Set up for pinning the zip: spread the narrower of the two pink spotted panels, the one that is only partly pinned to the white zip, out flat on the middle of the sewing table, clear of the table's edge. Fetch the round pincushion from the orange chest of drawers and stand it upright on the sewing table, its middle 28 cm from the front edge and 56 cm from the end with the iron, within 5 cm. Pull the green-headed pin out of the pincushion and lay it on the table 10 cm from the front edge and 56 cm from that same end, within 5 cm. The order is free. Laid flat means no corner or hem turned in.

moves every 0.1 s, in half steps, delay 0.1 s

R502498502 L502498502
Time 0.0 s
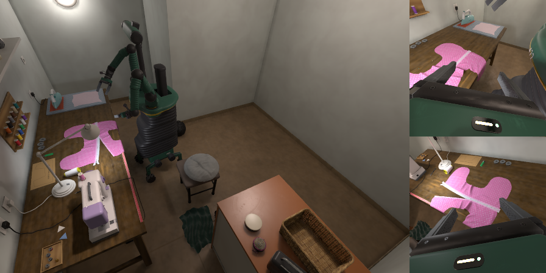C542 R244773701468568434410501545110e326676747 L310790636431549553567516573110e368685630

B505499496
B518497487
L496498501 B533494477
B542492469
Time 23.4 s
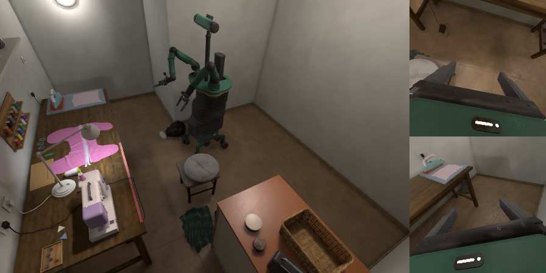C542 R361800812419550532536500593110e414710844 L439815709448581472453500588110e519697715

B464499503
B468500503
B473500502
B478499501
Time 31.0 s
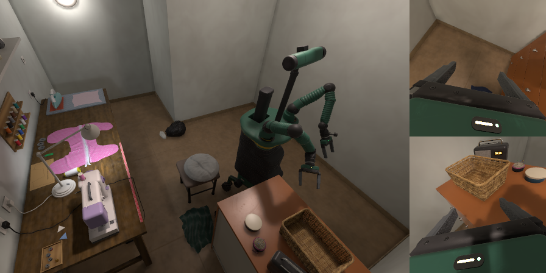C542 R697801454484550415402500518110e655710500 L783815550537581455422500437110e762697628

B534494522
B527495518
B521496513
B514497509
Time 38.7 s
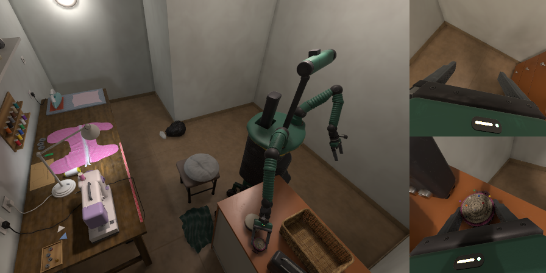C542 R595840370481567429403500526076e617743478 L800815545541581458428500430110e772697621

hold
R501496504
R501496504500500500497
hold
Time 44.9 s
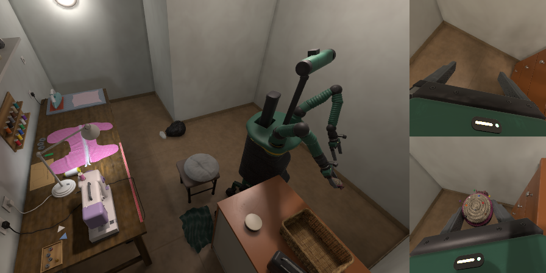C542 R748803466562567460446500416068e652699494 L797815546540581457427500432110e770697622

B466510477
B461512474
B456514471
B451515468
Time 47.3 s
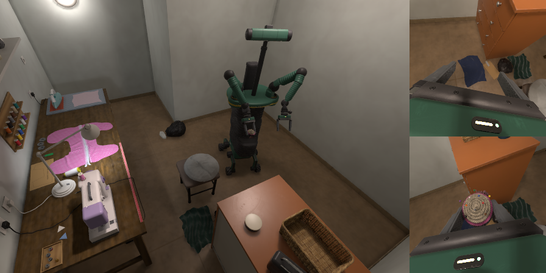C542 R613803599522567429404500470068e557699680 L701815628503581441400500495110e730697703

B464511476
B469510479
B474508483
B480506487
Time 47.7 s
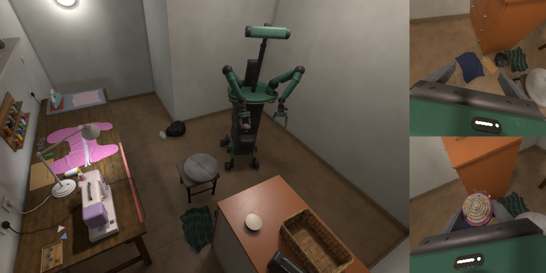C542 R605803616517567428403500477068e555699703 L695815640499581441400500502110e729697713

B486504490
B492502494
B497500497
B499497495
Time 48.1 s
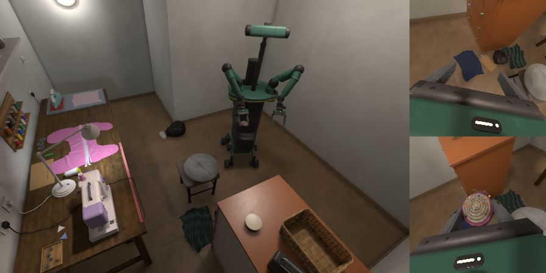C542 R602802626514567427402500481068e555699713 L693815646497581441400500506110e729697717

B499492487
B499486478
B498481470
B497476462
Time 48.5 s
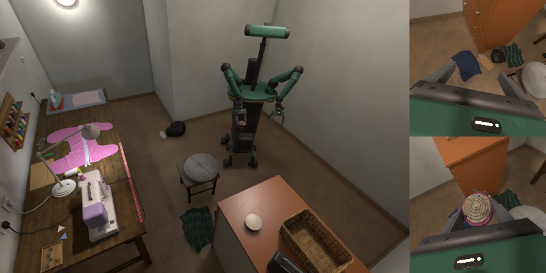C542 R594803628511567427401499485068e549699717 L685816644494581442400499510110e724697714

B496472454
B496468447
B495464441
B494461435
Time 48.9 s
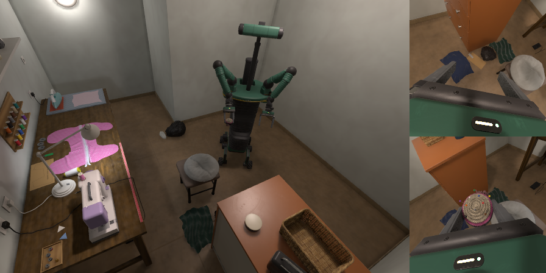C542 R567803636502567426400500496068e531699732 L660815641488581443402500521110e703697705

B493458430
B492455426
B492453423
B492452421
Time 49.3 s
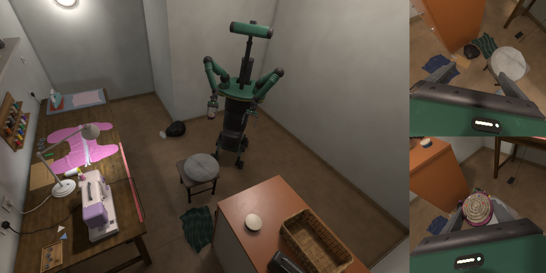C542 R523803656487567427401500517068e507699759 L616815643476581446408500540110e670697697

B491451420
B491450419
B492451419
B492452420
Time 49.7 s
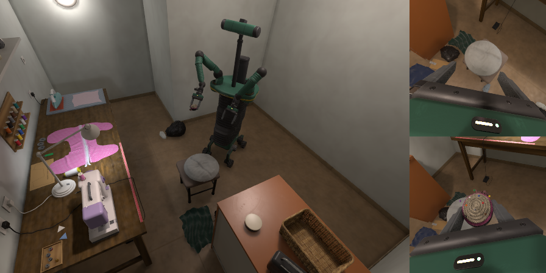C542 R473803698468567433410500543068e487699796 L558815660463581455423500564110e630697696

B492453422
B492455426
B493457430
B493460435
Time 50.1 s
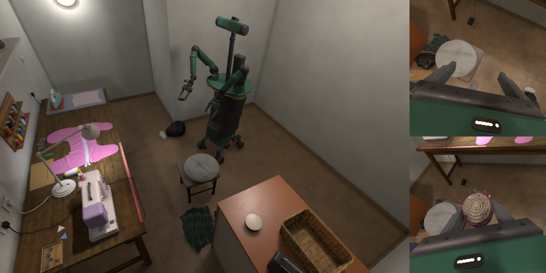C542 R440803744453567442422500563068e477699836 L513815687453581465440500580110e592697705

B494464440
B495468446
B496471453
B497476461
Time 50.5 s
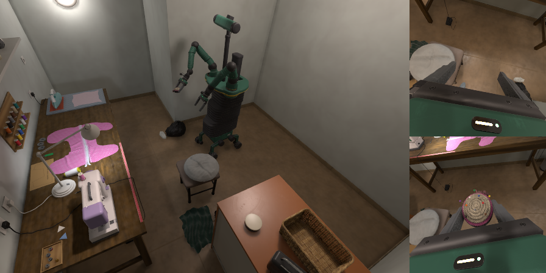C542 R422803785443567452435500576068e476699868 L484815715448581474456500590110e565697718

B498481469
B498486477
B499491485
hold
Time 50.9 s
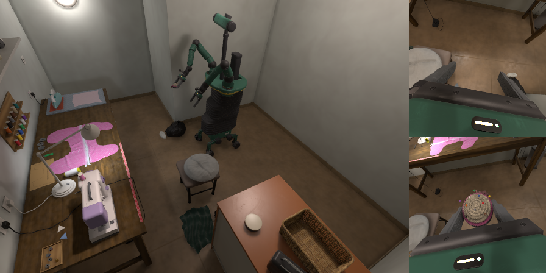C542 R416803808439567458443500582068e478699884 L471815732445581479465500594110e552697727

B502499499
B506500500
B511500499
B515500499
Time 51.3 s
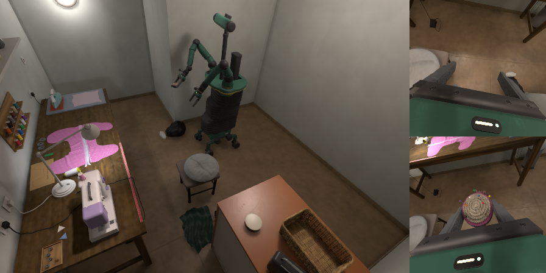C542 R415802809438567459444500583068e477699886 L469815733445581480466500594110e549697727

B520499498
B525499498
B529500497
B533500497
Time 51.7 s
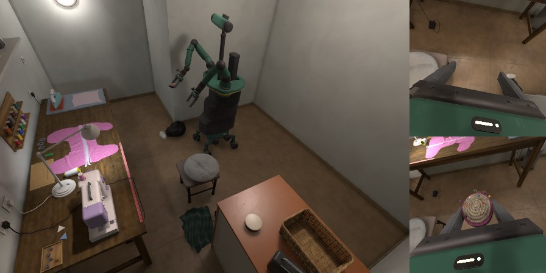C542 R407803807438567459445500583068e469699883 L460815731444581481467500594110e540697724

B537499496
B542499496
B546499496
B549499495
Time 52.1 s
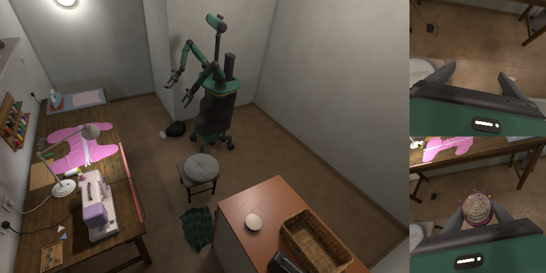C542 R392802802437567460446500584068e455699878 L445815725444581481468500595110e524697717

B552499495
B556499494
B559498494
B561498494
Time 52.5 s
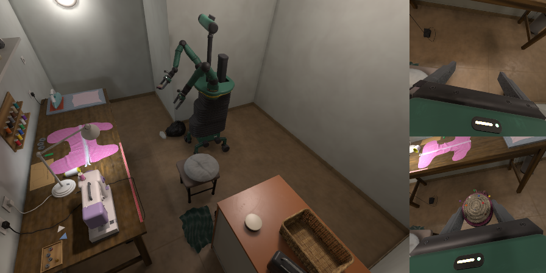C542 R371803795437567461447500585068e435699870 L422815717444581482470500595110e502697709

B564498494
B566498493
B568498493
B570499493
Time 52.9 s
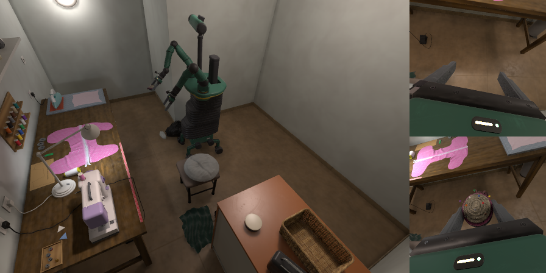C542 R344803788436567462449500586068e410699861 L394815709444581483471500596110e474697699

B572499493
B573498493
B573498493
B574498493
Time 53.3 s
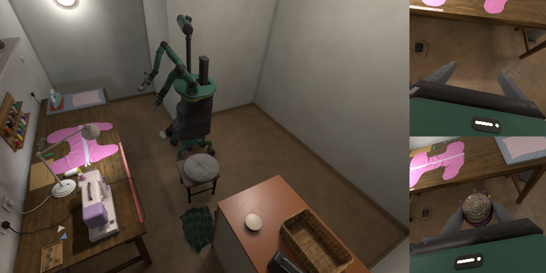C542 R315803780435567464451500587068e382699852 L363815700443581484473500596110e442697688

B574498492
B574498492
B574498493
B574498493
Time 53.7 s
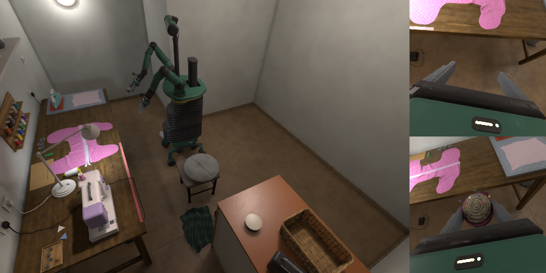C542 R284803772435567465453500588068e353699843 L330815691443581486476500597110e409697678

B572498493
B571498493
B570498493
B568498493
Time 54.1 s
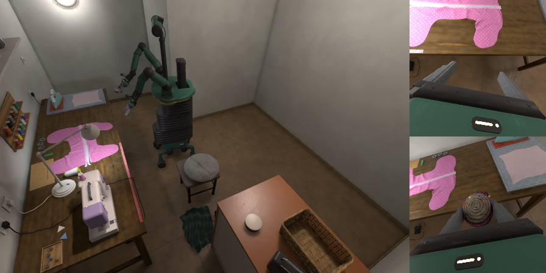C542 R253803765434567467455500589068e324699834 L297815683443581487478500598110e377697668

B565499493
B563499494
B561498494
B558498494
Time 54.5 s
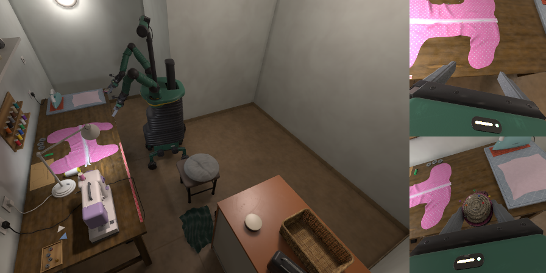C542 R225803760433567468456500590068e298699827 L268815677443581488480500598110e347697660

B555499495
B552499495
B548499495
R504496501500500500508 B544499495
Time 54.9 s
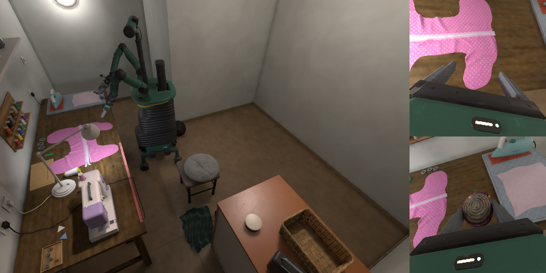C542 R204803756433567469458500591068e275699822 L246815673442581489481500598110e321697654

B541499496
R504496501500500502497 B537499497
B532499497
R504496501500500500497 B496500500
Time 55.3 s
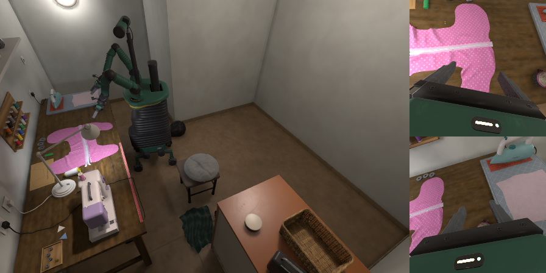C542 R184803753432567470459500591062e259699818 L224815669442581490483500598110e303697649

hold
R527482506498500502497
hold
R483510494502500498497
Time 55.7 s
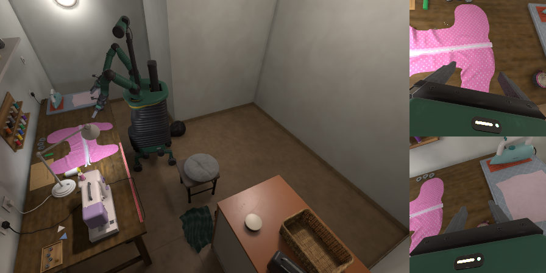C542 R187801754432566470459500591056e260698819 L227814670441580490483500599110e304697650

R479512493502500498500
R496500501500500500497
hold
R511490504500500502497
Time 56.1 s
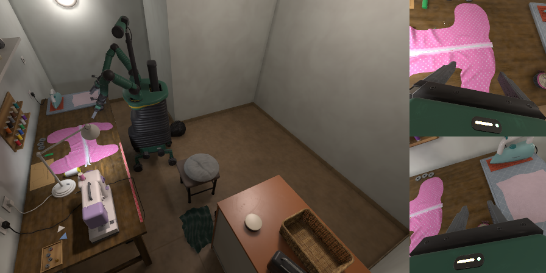C542 R184803753433568470459500591050e260699818 L224816669443581490483500598110e304697650

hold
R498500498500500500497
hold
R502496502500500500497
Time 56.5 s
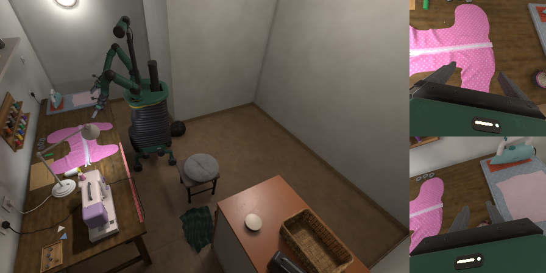C542 R185803753432567470459499591044e260699818 L225815669442581490483500598110e304697650

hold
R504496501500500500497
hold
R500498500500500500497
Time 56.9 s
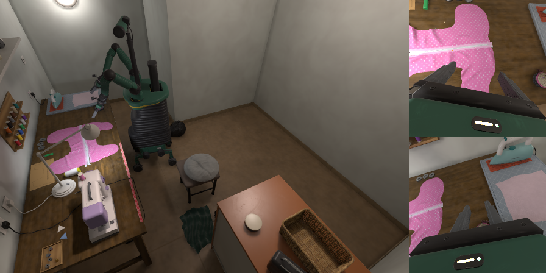C542 R186802754432567470459499591038e260698818 L226815669442581490483500598110e303697650

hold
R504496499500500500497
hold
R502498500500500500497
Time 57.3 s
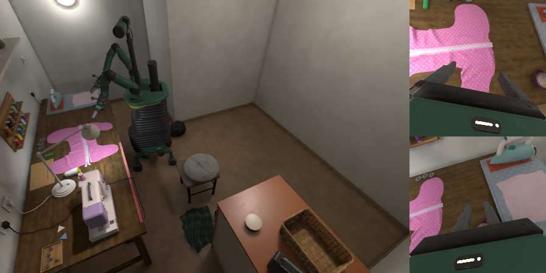C542 R185803754432567470459499591032e260698818 L225815669442581490483500598110e303697650

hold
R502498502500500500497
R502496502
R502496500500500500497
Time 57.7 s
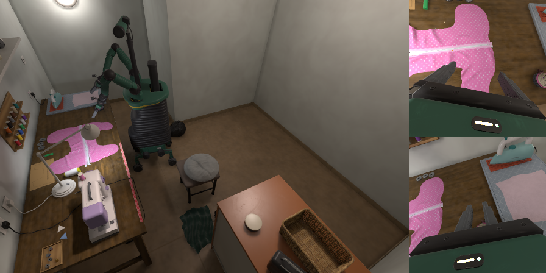C542 R185803753433567470459500591026e260698818 L225815669442581490483500598110e304697650

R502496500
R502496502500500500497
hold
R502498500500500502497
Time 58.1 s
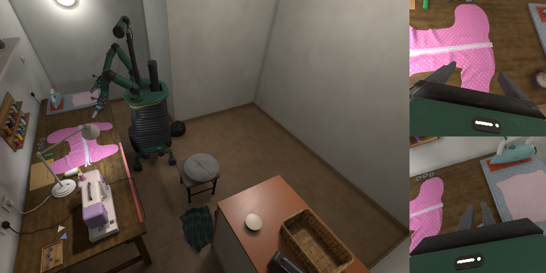C542 R185803754433568470459500591020e260698818 L225815669442581490483500598110e304697650

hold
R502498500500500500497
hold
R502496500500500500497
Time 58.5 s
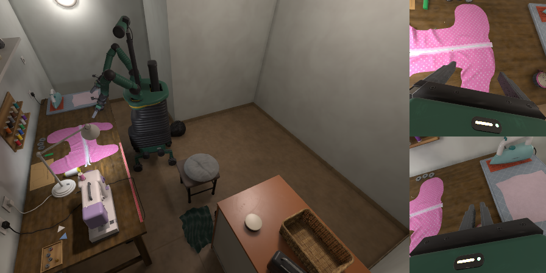C542 R185803753432567470459499591014e260699818 L225815669442581490483500598110e304697650

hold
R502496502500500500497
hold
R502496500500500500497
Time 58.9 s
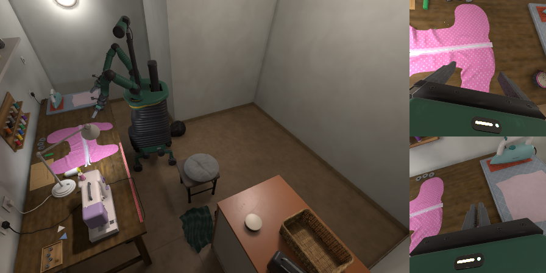C542 R185803753432567470459499591007e260698818 L225815669442581490483500598110e304697650

hold
R502498500500500500540
R509508503498502502540
R517520504499504504540
